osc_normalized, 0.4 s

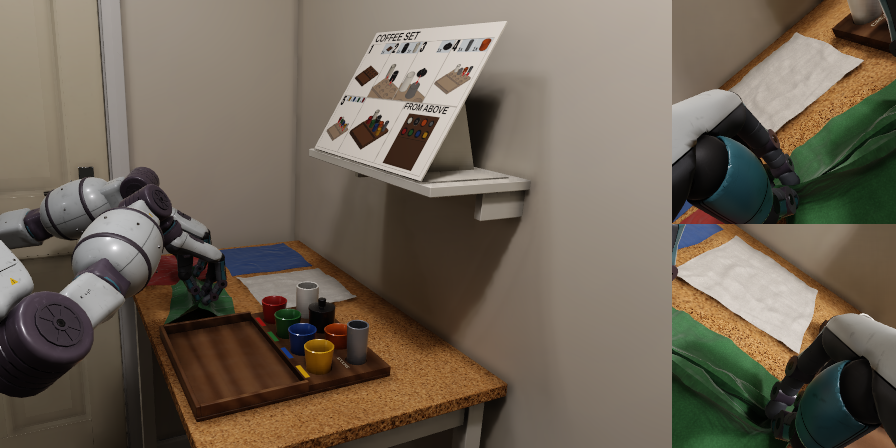R 626 -84 62, 1 0 -100, 99 -16 1, 0, tips 22 53 151, 33 62 153, 6 64 153. L 670 104 61, 1 0 -100, -95 32 -1, 0, tips 23 -52 151, 31 -69 155, 6 -66 152. Base. Camera 190 -1264 570, 55 80 -26, 83 -56 4

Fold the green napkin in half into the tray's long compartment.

[0.057, -0.037, 0.211, -0.002, 0.006, 0.061, 1.00, 0.000, 0.000, 0.000, 0.000, 0.000, 0.000, 0.000, 0.000, 0.000, 0.011, -0.028, 0.217, 0.003, 0.004, 0.055, 1.00, 0.000, -0.006, -0.006, 0.000, 0.006, -0.003, -0.002, 0.010, -0.001, 0.000, 0.000, 0.000]
